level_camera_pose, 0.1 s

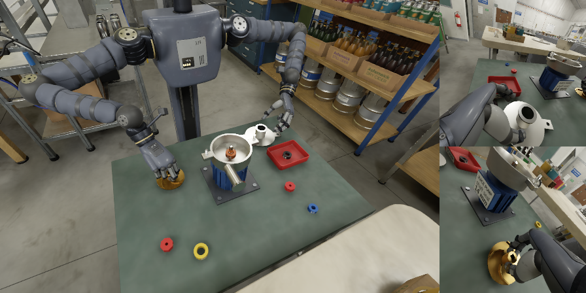R -168 555 418, 0 100 0, 77 0 -64, 17, tips 15 31 123, 24 63 125, 5 63 124, -10 40 63, -21 39 57. L 213 523 655, -67 66 -34, -45 0 89, 69, tips 15 -5 124, 24 -89 126, 7 -89 125, -10 -40 66, -21 -39 59. Camera 591, 1 71 70, 100 -1 0
R458639354500600500577500436017t500500500i500500500m500500500r500500500l500500500 L553631414433566466455500589069t500500500i500500500m500500500r500500500l500500500

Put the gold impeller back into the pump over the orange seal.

R458630354500600500577500436001t505536483i497479492m500482492r500500497l500501498 Lt500501500i500500499
